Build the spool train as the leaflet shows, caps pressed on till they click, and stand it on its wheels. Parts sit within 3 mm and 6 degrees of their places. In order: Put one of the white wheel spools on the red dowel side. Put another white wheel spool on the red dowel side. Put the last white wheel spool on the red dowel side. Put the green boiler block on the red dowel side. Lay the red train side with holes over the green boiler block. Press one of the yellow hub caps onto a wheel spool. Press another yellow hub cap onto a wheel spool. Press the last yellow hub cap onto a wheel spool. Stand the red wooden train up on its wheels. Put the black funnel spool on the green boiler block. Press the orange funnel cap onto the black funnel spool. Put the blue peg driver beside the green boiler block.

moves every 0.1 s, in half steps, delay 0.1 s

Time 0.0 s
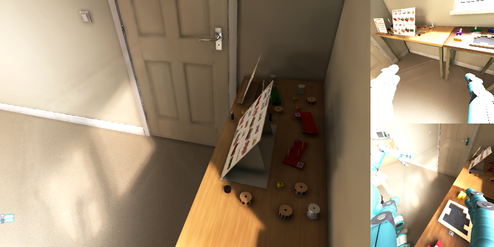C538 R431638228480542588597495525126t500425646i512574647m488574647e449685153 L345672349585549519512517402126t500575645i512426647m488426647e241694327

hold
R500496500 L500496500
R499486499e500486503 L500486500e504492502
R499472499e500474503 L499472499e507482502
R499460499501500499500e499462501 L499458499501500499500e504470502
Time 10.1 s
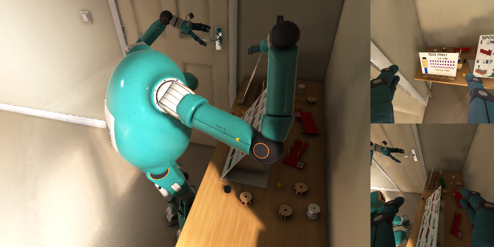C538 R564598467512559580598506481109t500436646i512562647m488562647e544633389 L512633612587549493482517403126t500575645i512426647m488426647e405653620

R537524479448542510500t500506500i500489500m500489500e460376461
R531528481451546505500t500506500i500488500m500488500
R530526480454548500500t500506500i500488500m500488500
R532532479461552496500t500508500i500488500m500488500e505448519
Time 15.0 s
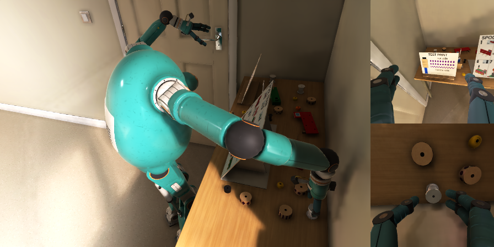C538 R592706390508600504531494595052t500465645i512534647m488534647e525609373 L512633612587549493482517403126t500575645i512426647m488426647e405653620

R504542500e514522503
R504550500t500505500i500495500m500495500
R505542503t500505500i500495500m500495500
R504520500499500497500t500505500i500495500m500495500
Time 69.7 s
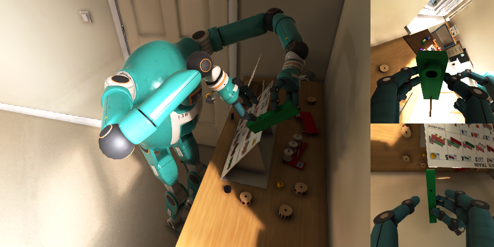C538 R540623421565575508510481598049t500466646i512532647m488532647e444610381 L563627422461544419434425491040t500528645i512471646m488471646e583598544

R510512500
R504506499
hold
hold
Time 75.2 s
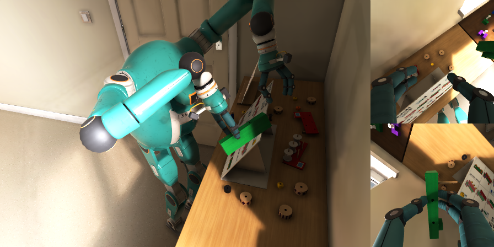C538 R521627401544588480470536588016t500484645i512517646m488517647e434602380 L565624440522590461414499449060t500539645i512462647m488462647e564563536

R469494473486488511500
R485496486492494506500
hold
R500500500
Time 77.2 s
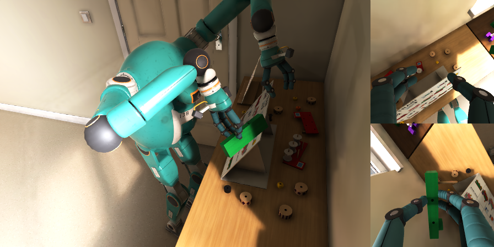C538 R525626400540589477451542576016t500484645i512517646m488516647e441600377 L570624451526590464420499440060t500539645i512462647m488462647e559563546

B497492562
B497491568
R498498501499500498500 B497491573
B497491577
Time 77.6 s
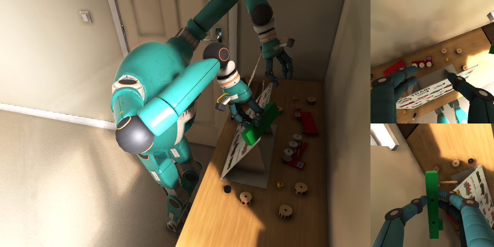C538 R541626412544589485437542566016t500484645i512517646m488516647e463600374 L576624471532590470432499427060t500539645i512462647m488462647e548563562

B497490579
B497490581
B496490582
R500500500 B496490583
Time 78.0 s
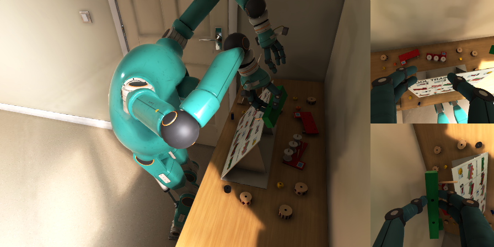C538 R557626432547588495424543549016t500484645i512517646m488516647e490600376 L578624497538590478451499413060t500539645i512462647m488462647e529563579

B497489582
B497490580
B497490578
B497491572
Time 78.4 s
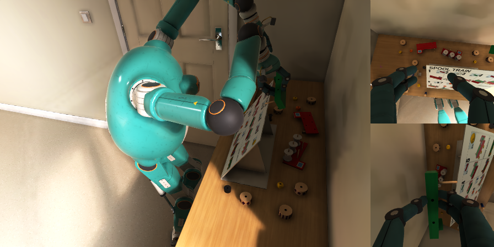C538 R569626456546588507414543529016t500484645i512517646m488516647e518600386 L573624524543590488474499403060t500539645i512462647m488462647e506563592

B497492568
B497493563
B498493558
B498493549
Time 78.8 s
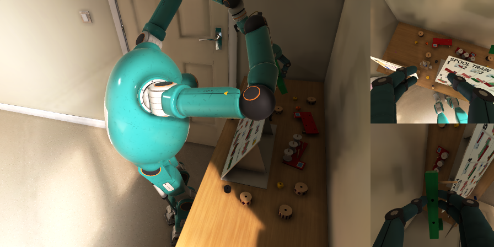C538 R574626478544588517410543510016t500484645i512517646m488516647e539600399 L564624546544590497495499400060t500539645i512462647m488462647e484563598

B498494543
B498496535
B499497526
B499498517
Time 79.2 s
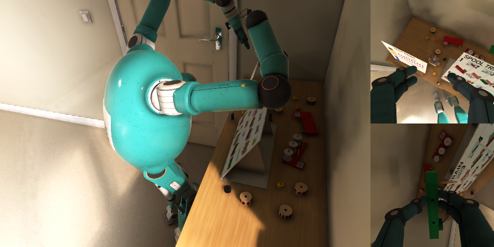C538 R576626492541588522410543498016t500484645i512517646m488516647e551600409 L556624558544590503508499400060t500539645i512462647m488462647e470563599

B500499509
hold
hold
hold
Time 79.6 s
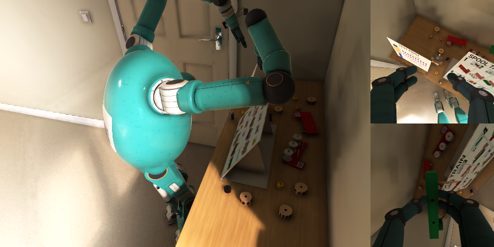C538 R576626496541588524410543495016t500484645i512517646m488516647e554600412 L554624561544590505512499401060t500539645i512462647m488462647e466563599

hold
R515502494494486499500
R530506487485470498500
R540510477477456496500
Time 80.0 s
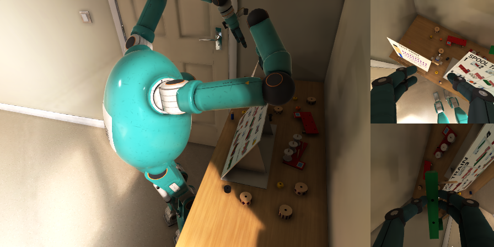C538 R578626495539589524411543487016t500484645i512517646m488516647e554600412 L554624561544590505512499401060t500539645i512462647m488462647e466563599

R542512470473446494500
R538514468471442491500
R537514470473442487500
R535514474474444485500
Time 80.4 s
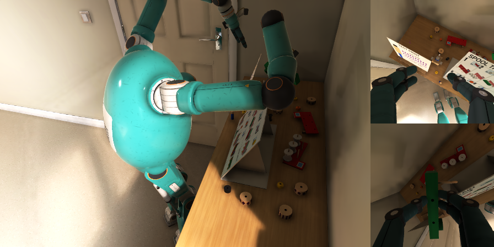C538 R586629489536591520426541446016t500484645i512517646m488516647e553602409 L554624561544590505512499401060t500539645i512462647m488462647e467563599

R532514475474444485500
R530514475472442484500
R530514475471442486500
R529516477472442489500
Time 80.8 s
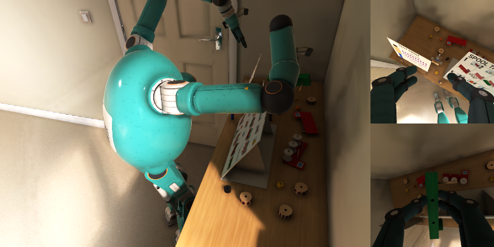C538 R593632484538591517461532414016t500484645i512517646m488516647e552603406 L554624561544590505512499401060t500539645i512462647m488462647e466563599

R531518476473442492500
R529520477472442496500
R529520477471440502500
R530522480472440510500
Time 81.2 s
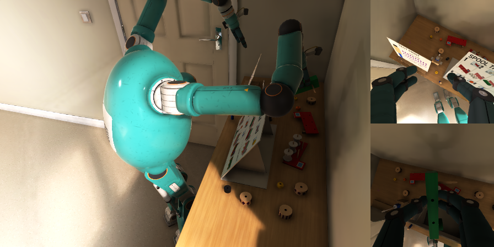C538 R600637478535593514502514401016t500484645i512517646m488516647e551605405 L554624561544590505512499401060t500539645i512462647m488462647e466563599

R530524480474442513500
R527526481477442517500
R527528481478442520500
R525534484480442523500
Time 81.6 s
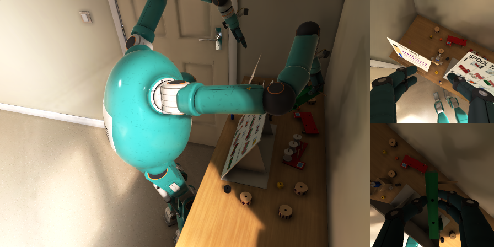C538 R605642474520598508544499410016t500484645i512517646m488516647e554607409 L554624561544590505512500401060t500539645i512462647m488462647e466563599

R524542486482442524500
R517556489487446520500
R511572492492456514500
R505590496496474507500
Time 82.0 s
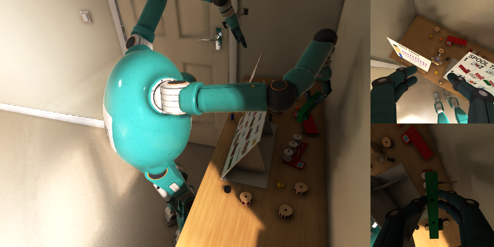C538 R610653471502600501576499435016t500484645i512517646m488516647e557610417 L554624561544590505512500401060t500539645i512462647m488462647e466563599

R499602497
R497608501500498500500
R497606501
R500600500
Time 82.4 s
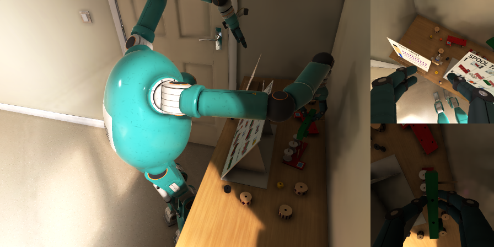C538 R610675471500600500581500441016t500484645i512517646m488516647e558620417 L554624561544590505512500401060t500539645i512462647m488462647e466563599

R500588500
R498570499
R498550499
R500528500
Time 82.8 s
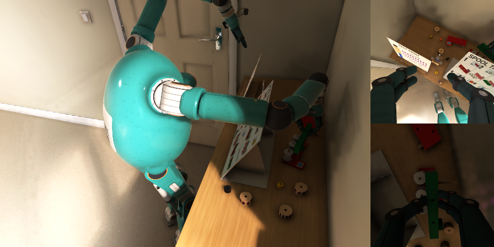C538 R610693470500600500581500441016t500484645i512517646m488516647e557628417 L554624561544590505512499401060t500539645i512462647m488462647e466563599

R500512500
R500504500
hold
Ri500478490
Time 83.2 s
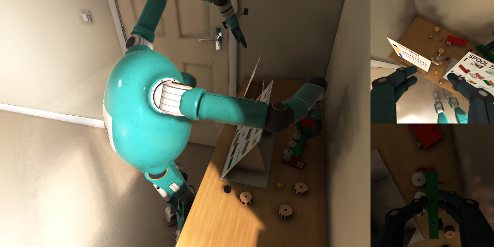C538 R610696471500600500581500441016t500484645i512517646m488516647e557630418 L554624561544590505512499401060t500539645i512462647m488462647e466563599

hold
hold
R499500502497500501500
R499502502
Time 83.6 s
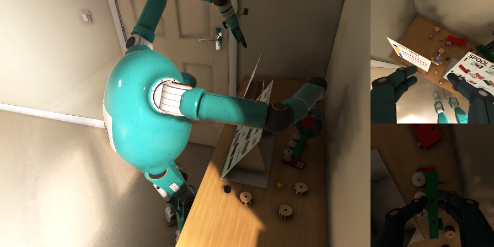C538 R610696471500600500581500441016t500484645i512517646m488516647e557630418 L554624561544590505512499401060t500539645i512462647m488462647e466563599

R500504504496498500500
R500506504496498500500
R500506504
R501506503497500501500
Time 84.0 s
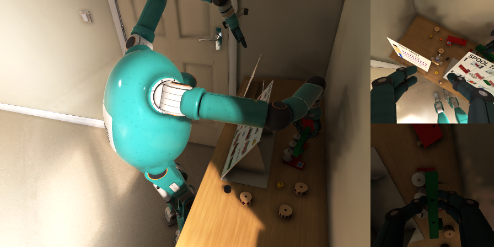C538 R610697471500600497581498442016t500484645i512517646m488516647e558631419 L554624561544590505512499401060t500539645i512462647m488462647e466563599

R500506500
R500506500500500500500
R500508500
R500508500
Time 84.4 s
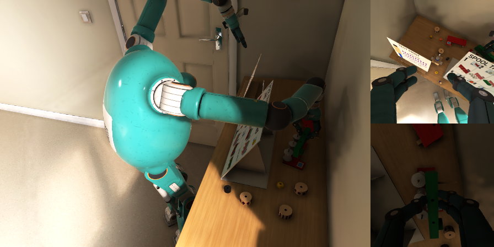C538 R610698472500600497581498442016t500484645i512517646m488516647e558631420 L554624561544590505512499401060t500539645i512462647m488462647e466563599

hold
R500502500
hold
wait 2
R498514499
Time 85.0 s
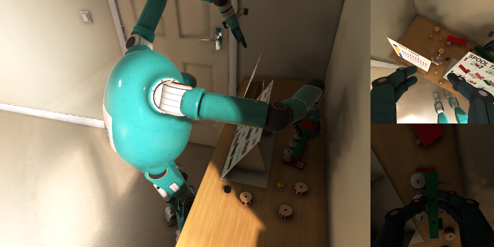C538 R610700471500600497581498442016t500484645i512517646m488516647e558632421 L554624561544590505512499401060t500539645i512462647m488462647e466563599

R498528499
R500536500
R502534501
R500534500
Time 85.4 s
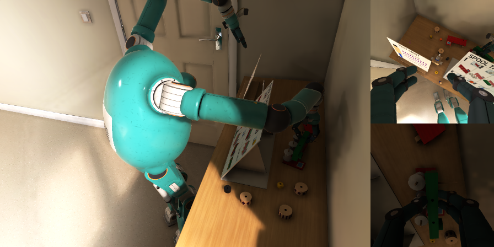C538 R610704471500600497581498442016t500484645i512517646m488516647e558634421 L554624561544590505512499401060t500539645i512462647m488462647e466563599

R498530499
R500518500
R500506500
hold
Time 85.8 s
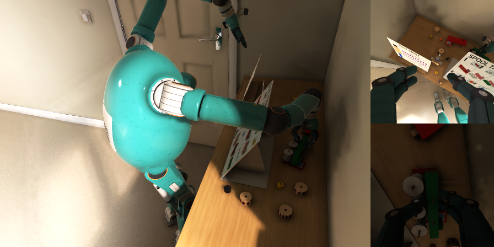C538 R610711471500600497581498442016t500484645i512517646m488516647e557638422 L554624561544590505512499401060t500539645i512462647m488462647e466563599

hold
Rt500520491i500483493m500482493
Rt500507498i500494498m500494498
Rt500499500i500501500m500501500
Rt500498500i500502500m500502500
Rt500497500i500503500m500503500
Rt500497500i500504500m500504500
Rt500494499i500506500m500505499
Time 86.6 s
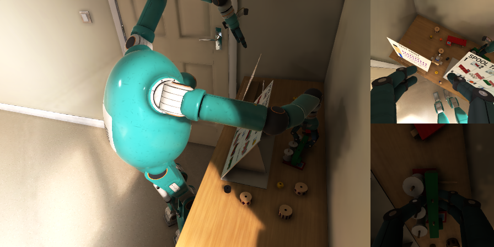C538 R610711471500600497581498442022t500480646i512520646m488520647e557637422 L554624561544590505512499401060t500539645i512462647m488462647e466563599

Ri500503500
hold
Rt500499500m500501500
hold
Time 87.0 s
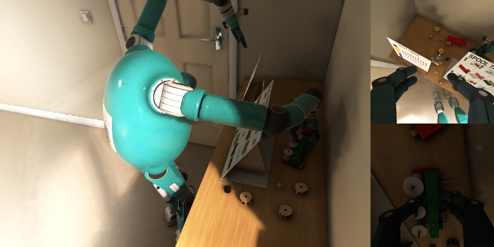C538 R610711471500600497581498442031t500475645i512524646m488524647e557637422 L554624561544590505512499401060t500539645i512462647m488462647e466563599

hold
R500478500
R500452500
R502424501
R500412500
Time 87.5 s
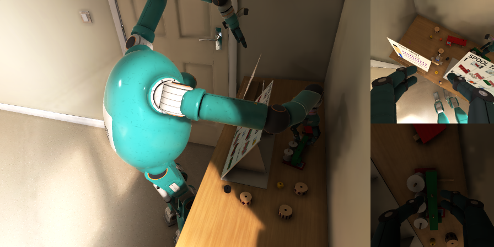C538 R610704472500600497581498442031t500475645i512524646m488524647e558635421 L554624561544590505512500401060t500539645i512462647m488462647e466563599

R500402500
R501402498501500498500
R496400500503500490500
R488402498507500479500
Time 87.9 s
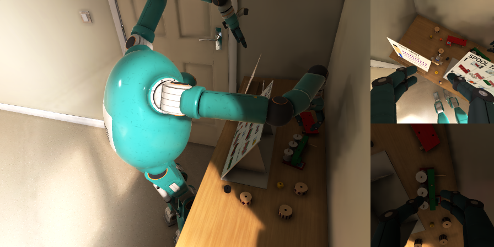C538 R610683471502600498581497442031t500475645i512524646m488524647e558625419 L554624561544590505512499401060t500539645i512462647m488462647e466563599

R477404496513500464500
R464408494516500454500e458446410
R454410493515500456500
R449412492512498466500
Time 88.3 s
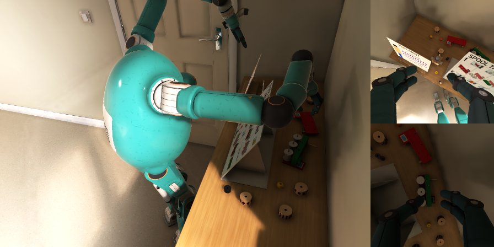C538 R604662470530595506578480440031t500475645i512524646m488524647e552615404 L554624561544590505512499401060t500539645i512462647m488462647e467563599

R450414495
R450416495500500500500
R450416495499500506500
R448416492
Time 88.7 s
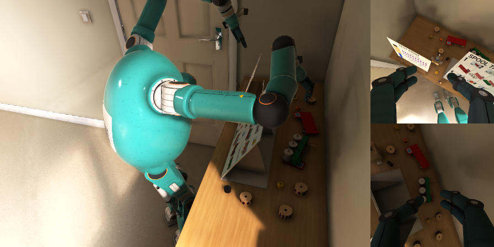C538 R593643469540591510576474440031t500475645i512524646m488524647e545606395 L554624561544590505512499401060t500539645i512462647m488462647e466563599

R449424492
R454436493502500497500
R463450496503500495500
R472464496502500497500
